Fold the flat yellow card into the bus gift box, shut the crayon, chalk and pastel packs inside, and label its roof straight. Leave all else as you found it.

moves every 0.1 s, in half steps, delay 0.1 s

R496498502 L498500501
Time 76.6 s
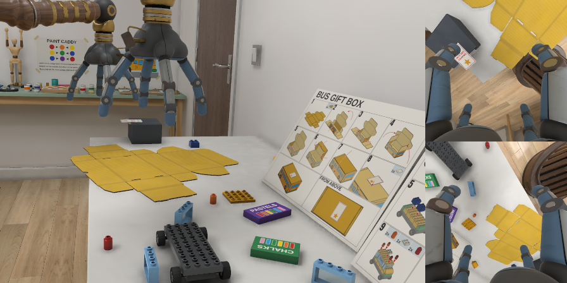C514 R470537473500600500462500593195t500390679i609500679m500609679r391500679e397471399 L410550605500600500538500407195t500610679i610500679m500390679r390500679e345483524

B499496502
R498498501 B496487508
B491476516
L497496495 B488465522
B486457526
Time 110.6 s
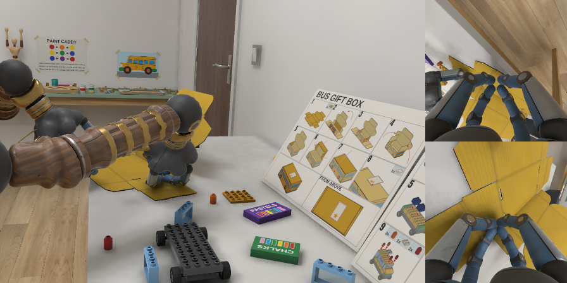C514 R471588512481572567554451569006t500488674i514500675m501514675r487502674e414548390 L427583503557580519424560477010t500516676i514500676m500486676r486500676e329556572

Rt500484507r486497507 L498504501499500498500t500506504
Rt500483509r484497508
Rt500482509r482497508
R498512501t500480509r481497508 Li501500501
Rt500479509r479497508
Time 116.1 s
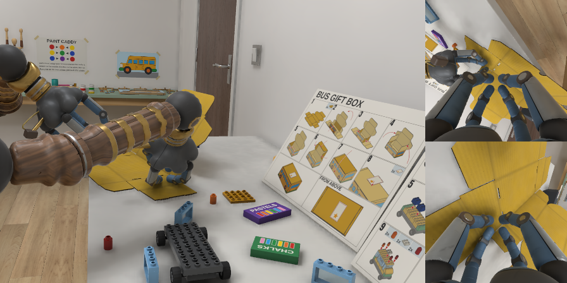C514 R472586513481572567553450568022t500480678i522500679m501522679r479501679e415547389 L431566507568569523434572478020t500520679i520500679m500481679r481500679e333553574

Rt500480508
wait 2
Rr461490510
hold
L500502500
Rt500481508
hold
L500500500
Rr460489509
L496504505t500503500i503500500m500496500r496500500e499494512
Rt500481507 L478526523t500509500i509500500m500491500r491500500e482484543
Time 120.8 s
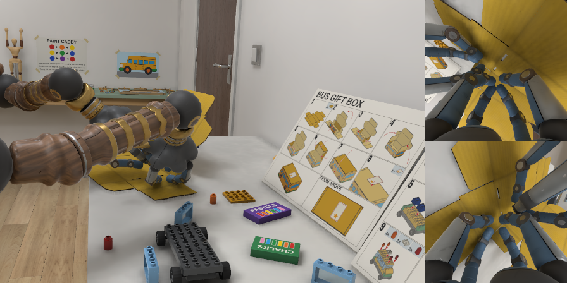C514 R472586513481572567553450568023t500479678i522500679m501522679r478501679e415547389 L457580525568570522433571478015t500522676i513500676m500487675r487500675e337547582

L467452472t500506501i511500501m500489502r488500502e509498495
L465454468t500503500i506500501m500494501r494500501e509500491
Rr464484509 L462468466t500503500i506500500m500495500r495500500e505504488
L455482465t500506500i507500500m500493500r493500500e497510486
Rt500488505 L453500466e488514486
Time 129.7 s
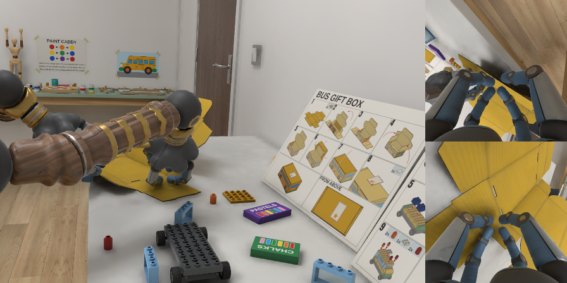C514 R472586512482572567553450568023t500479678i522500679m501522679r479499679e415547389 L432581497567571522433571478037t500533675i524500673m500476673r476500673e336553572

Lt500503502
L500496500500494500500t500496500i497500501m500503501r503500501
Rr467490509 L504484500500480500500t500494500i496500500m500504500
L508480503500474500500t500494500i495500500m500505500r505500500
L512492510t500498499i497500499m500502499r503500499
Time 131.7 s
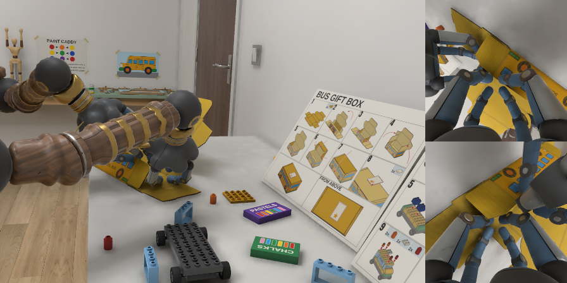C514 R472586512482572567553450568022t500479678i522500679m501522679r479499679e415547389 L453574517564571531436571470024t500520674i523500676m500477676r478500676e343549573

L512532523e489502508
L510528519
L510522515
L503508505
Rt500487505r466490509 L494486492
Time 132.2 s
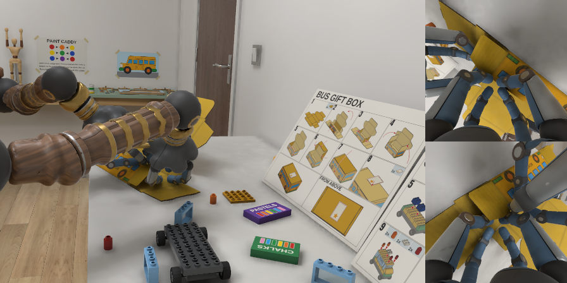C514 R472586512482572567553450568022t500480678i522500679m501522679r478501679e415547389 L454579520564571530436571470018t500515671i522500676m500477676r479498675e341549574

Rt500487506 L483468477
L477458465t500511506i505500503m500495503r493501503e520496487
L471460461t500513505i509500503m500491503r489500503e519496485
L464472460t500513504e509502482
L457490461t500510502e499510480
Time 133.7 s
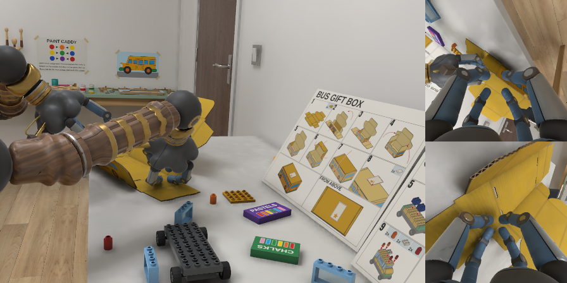C514 R472586512482572567553450568023t500479678i522500679m501522679r478500679e415547389 L433567499564571530436571470043t500532679i531500679m500468679r468500679e343553564

Rt500487506
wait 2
R496514505t500499503i496500500m499496500r493496505 L503496548498514522500t500495500i496500500m500504500r504500500
R496500505t500503501i495500500m499495500r502498501 L506492598494528544500t500489500i490500500m500509500r509500500e484476574
R496476505t500505500i495500500r506499500 L506488619492532549500t500487499i488500500m500511500r511500500e490464584
R499454498t500503499i498500499m500498499r505500498 L502488616492534549500t500487500i488500500m500512500r512500500e502458578
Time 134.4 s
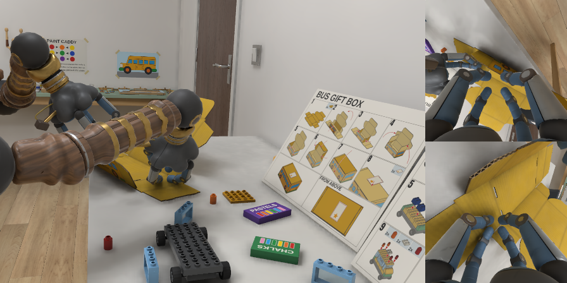C514 R472585512481572566554451569018t500481680i519500679m500518679r478499681e416547389 L434567512551583521420555478031t500524679i526500679m500473679r473500679e341550572

R521462453503498505500t500510495i488500493m500488493r516501492 L502488612492534549500t500494500i489500500m500512500r512500500e512450570
R543484410504498512500t500515491i479500487m500479487r523501486 L504488611493534551500t500495500i494500500m500506500r505500500e522442563
R553496394504498516500t500501500i500501500m500500501r501500500 L505494605494532548500i495500499m500506499r506500499e529440555
R540504400504496516500t500502499i496500499m500496499r504500498 L504508595493528542500t500495498i495500497m500504497r504500497e528444549
R507506418503496514500t500507496i489500494m500489494r512500493 L501542563494518528500t500499500i498500500m500502500r503500500e514450549
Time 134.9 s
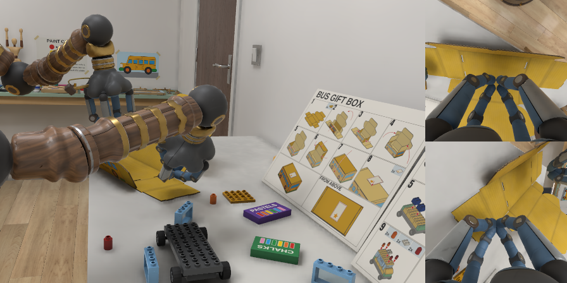C514 R481579494474569568557454568005t500487677i512500676m500512676r488500677e418542382 L435566541513599504401512505008t500514679i514500679m500486679r485500679e345537590

R468506435501498515500i489500494m500489493r512500493 L500572530498508513500t500498499i496500499m500503499r503500499e501452549
R427510455501498515500t500497502i504500503m500504503r496500503 L497586511t500496498i492500496m500507497r507500497e498460539
R398514470500496513500t500498501i502500501m500502501r498500501 L496582505t500500501i499500500m500501500r501500500e493486517
R387516478500496513500t500499500m500500501r500501500 L496566502t500501501m500499501e492510497
R391514482500496513500t500499501i502500501m500502501r498500501 L498544501i501500501
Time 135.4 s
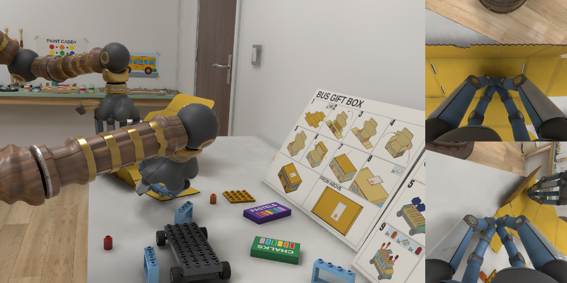C514 R465582479464563569561461568007t500486678i513500677m500513677r487500677e405546375 L434586547503600502401502511005t500513679i512500679m500488679r487500678e345527601

R430508491501498511500i502500502 L497522499
R470504500 L498522501t500501500i501500500
R492504502
Lm500501500
R498500501 Lt500501501
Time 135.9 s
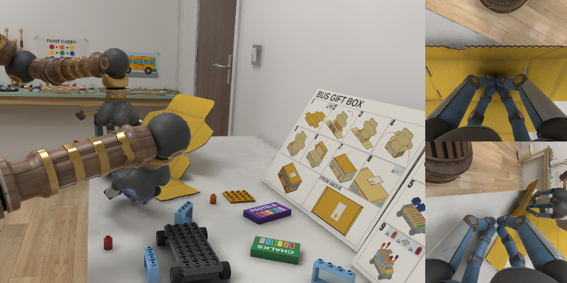C514 R453584477460560569563464568010t500485679i515500679m500515678r485500678e392552375 L434588548503600501401503511006t500512678i512500678m500487679r487500679e344528601

Li501500501
hold
R498502501
R496506505
R483504527
R476498549500498500500 Lt500502502
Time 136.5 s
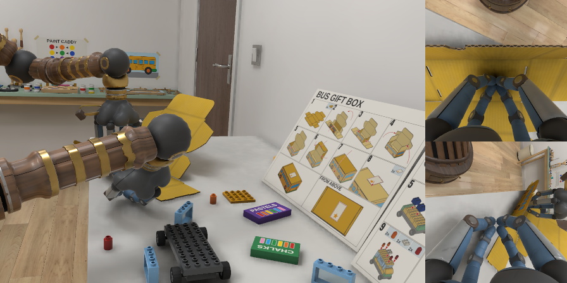C514 R452585477460560569563464569010t500485679i515500679m500515678r485500678e392552375 L434588548503600501401503511005t500512678i512500678m500487679r487500679e344528601

R498488553498492496500
R529480546498486492500e581468508
R538480552498484492500e599454509
R528486571500482491500e594462530 Li502500502
R512490588499480489500m501503502 Lm500501499
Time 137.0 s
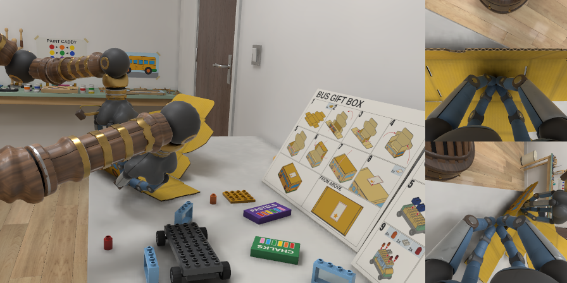C514 R455582490455563564555463575008t500485679i515500679m499513677r485500678e407547379 L434588548503600501401503511005t500512679i512500679m500487679r487500679e344528601

R500490590499480489500 L497522499502500499500
R485496580500486491500m501503502 Lt500503502
R466510565
R456516550501500497500m500500501e491514521
R459512535i502502501m500499500e489512513 Lm500501500
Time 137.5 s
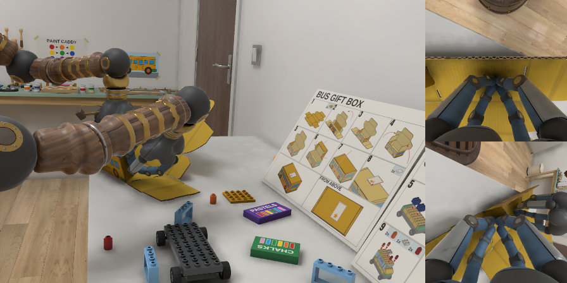C514 R454581512451567556540460583011t500485679i513499678m500516679r485500679e422543392 L434588548502600502401502511005t500512679i512500679m500487679r487500679e344528601

R473506521e490510507 Lt500504502
R487502509i501500500 Li503501502
R504498495
R519494481i500499500 Lt500504502
R532490470
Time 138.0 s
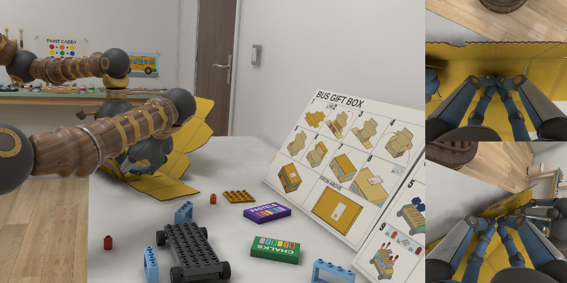C514 R448583517452567556540459582009t500486678i515500679m500515679r485500679e421545394 L434588548502600502401502511005t500512679i512500679m500487679r487500679e344528600

R537490463 Lt500505502
R534492462 Li504501502
R529494465
R541496467507490492500e522478491 Lt500504503r501500500
R569496473519474481500e542466503
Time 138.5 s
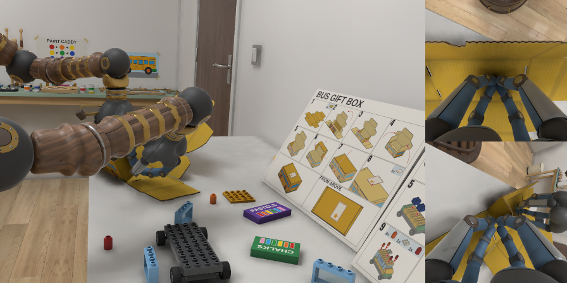C514 R458581507452567557540459582010t500485679i515500679m500515679r485500679e422542390 L435588548503600502401502511005t500513678i512500678m500488679r487500679e344528601

R595498482527464474500e560458525 Li504500502
R605500495528464472500e570452543 Lt500505503
R603504512528464472500e572448560
R595510534528464472500e572448582
R581516550527466470500e562452594 Lt500506503r501501500
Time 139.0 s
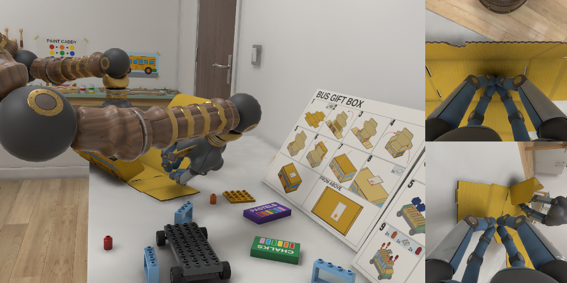C514 R483581503448564557503435576010t500485679i515500679m500515679r485500679e438530398 L434588548502600502401502511005t500512679i512500679m500487679r487500679e344528601

R564518553525470474500e551456593
R555516548522474477500
R538514548517480480500 Li504501503
R495508550509490486500
R464504544
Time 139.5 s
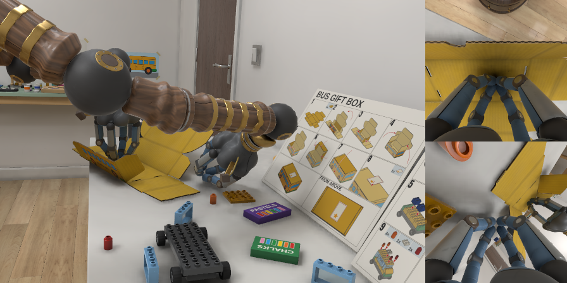C514 R501585516445562556468422554010t500485679i515500679m500515679r485500679e452518424 L435588548502600502401502511005t500512679i512500679m500487679r487500679e344528601

R471502522 L497522499i505500503
hold
R498500501
hold
R494498497496504502500
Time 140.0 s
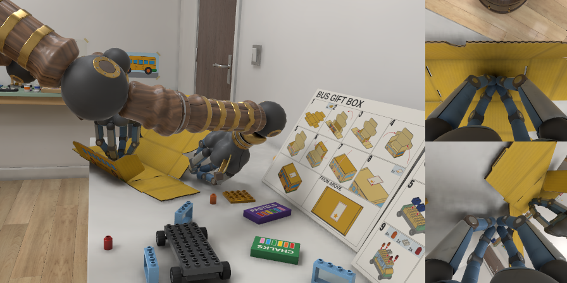C514 R496585522447563557466423553010t500485679i515500679m500515679r485500679e450521423 L435588548502600502401502511005t500512679i512500679m500487679r487500679e344528601

R476492483487518509500 Lt500506504
R457484473481532515500e467534420 Li506500503
R435478480478540518500e455542413
R419476497477542521500e447546428 Lt500507503r501501499
R414476513476544524500e448544448
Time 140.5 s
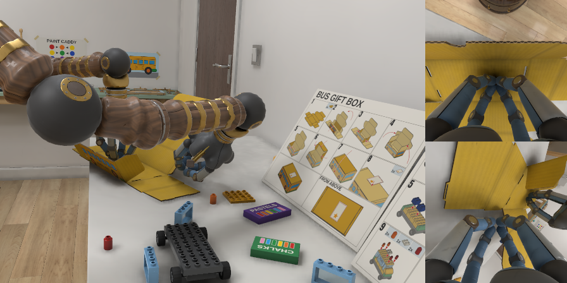C514 R485582518455566559491430571010t500485679i514499678m500515679r485500679e442528407 L434588548502600502401502511005t500512679i512500679m500487679r487500679e344528600

R418478525479542525500i502501501e456538467
R432494538488526515500e470528495 Lr501500500
R446512548m501501500e487520518 Lr501500500
R462518549 Lt500507504r501500500
R477512539m501502500 Li507500503r500499500
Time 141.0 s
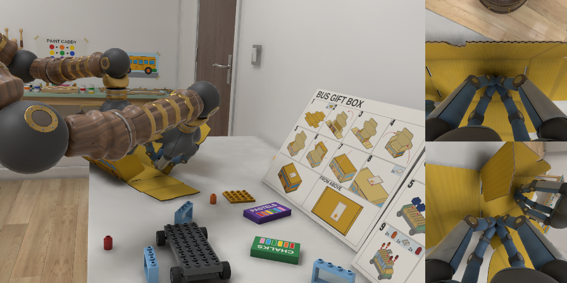C514 R467581527461569561518440578008t500485679i515500679m500513678r485500679e432538400 L435588548502600502401502511005t500512679i512500679m500487679r487500679e344528600

R489504522i499500500
R494500505
R506496486r499501501 Lt500508504
R518492470
R527488461r499501501
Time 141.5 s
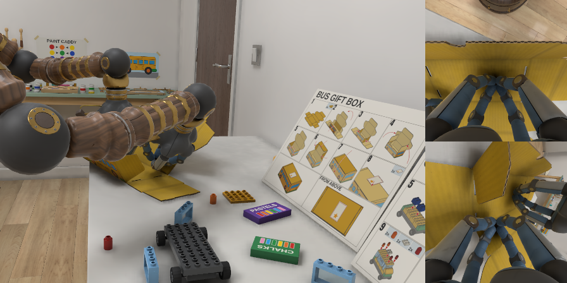C514 R466581528461568562518440578010t500485679i514500679m500515678r486500679e431539402 L434588548502600502401502511005t500512679i513500679m500487679r487500679e345528600

R531488457e509484482
R533492460m499500501e511482483
R530494462498500501500
R527496443488504499500 Lt500509504m500500499
R525494422478510500500t500498500i503500500m500502500r498500500 Lr500500499
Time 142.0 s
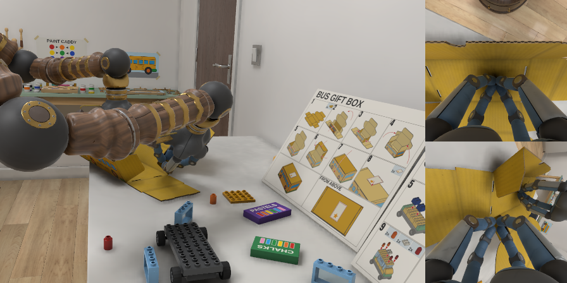C514 R475579516461569561518441579010t500485679i514500679m500515679r485501679e432536397 L434588548502600502401502511005t500512679i513500679m500487679r487500679e344528600

R522496421474518507500t500495500i505500500m500505500r495499500e506476461
R521500433473526514500i505500500e507476467
R519504445473532521500m500503500 Lm500501500r501500500
R516508453474538527500r499500500
R516508458475540529500
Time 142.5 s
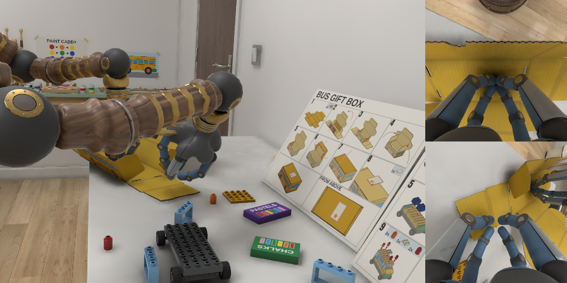C514 R481579497465578552544465583019t500481679i519500679m500519679r480500679e433531387 L435588548502600502401502511006t500512678i513500678m500487679r487500679e344528600

R517506459475540529500 Li506500504
R517506459475540526500 Lt500509505
R514506461476536524500e508488489
R509504475484524517500e508488494
R504502491 Li507499504
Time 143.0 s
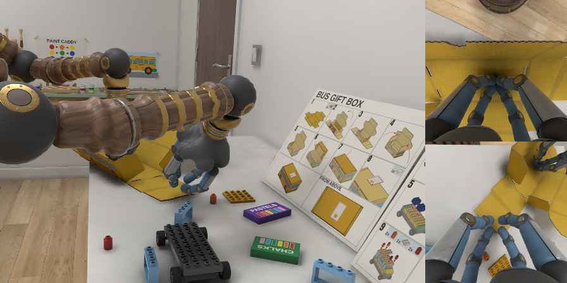C514 R486582485463580547577498564019t500480679i519500679m500519679r480500679e433529384 L435588548502600502401502511006t500513679i513500679m500487679r487500679e345528600

R498500501498502501500
hold
hold
R500512500
R501524502
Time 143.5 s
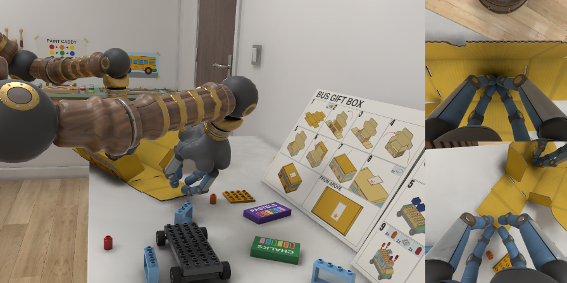C514 R486582485463580547578500562019t500480679i519500679m500519679r480500679e433529384 L435588548502600502401502511006t500513679i512500679m500487679r487500679e344528600

R499528503
R499524503
R495514507
R487504514
R484502517r496501502
